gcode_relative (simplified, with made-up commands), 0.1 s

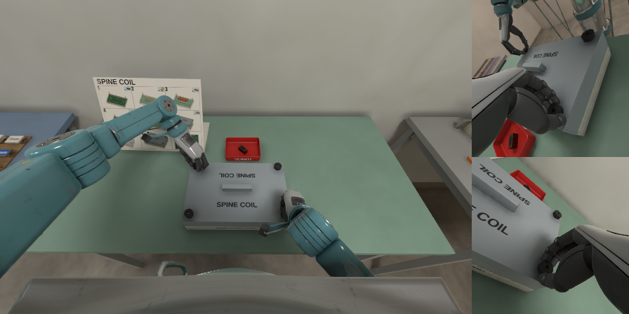R 307 -150 102, 0 0 -100, 98 -21 0, 19, tips 11 30 124, 25 63 125, 6 64 125. L 484 144 101, 0 0 -100, 55 84 0, 19, tips 19 -29 124, 25 -63 126, 6 -62 125. Base. Head 0 53. Camera 101 0 668, 60 0 -80, 0 -100 0

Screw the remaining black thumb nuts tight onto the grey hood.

T1 G91 G1 X0.0 Y0.0 Z0.0 A0.0 B0.0 C0.0 S17.2
T1 M100 (thumb) -2.0 -4.1 0.5
T1 M100 (index) 0.6 3.1 0.5
T1 M100 (middle) 0.0 2.5 0.5
T2 G91 G1 X0.0 Y0.0 Z0.0 A0.0 B0.0 C0.0 S18.0
T2 M100 (thumb) 2.5 4.0 1.0
T2 M100 (index) 0.5 -2.6 0.5
T2 M100 (middle) 0.0 -2.0 0.5
